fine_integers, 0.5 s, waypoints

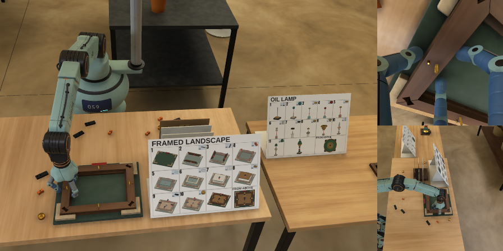R 649 -96 34, -2 2 -100, -5 100 2, 51, tips 0 -34 146, 28 16 146, -29 18 147. Base. Camera 1615 107 1221, -72 18 -67, 17 98 8
64878,-9569,3378,734,-31226,-333,5130,0,-3442,14646,2834,1580,14605,-2880,1821,14656,0,0,0

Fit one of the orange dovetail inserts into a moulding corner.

64875,-9568,3739,734,-31227,-332,5280,0,-3435,14639,2906,1736,14643,-2942,1852,14651,4,1,0
